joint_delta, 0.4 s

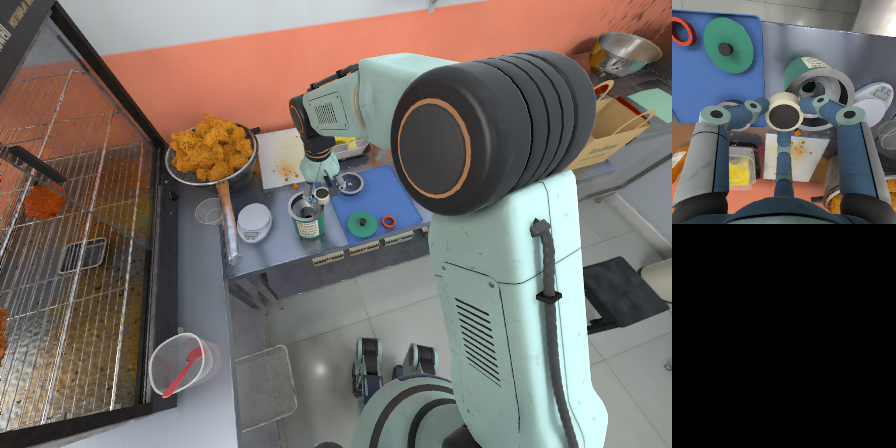R joints -34 33 85 -8 54 -52, 446 311 166, 0 -1 -100, 0 100 -1, 39, tips 0 -27 146, 24 14 146, -23 14 146. Torso joints 198. Camera 42 219 723, 49 6 -87, 13 -99 0

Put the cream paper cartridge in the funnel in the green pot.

R455534481495490549486t500510496i489493495m512494496
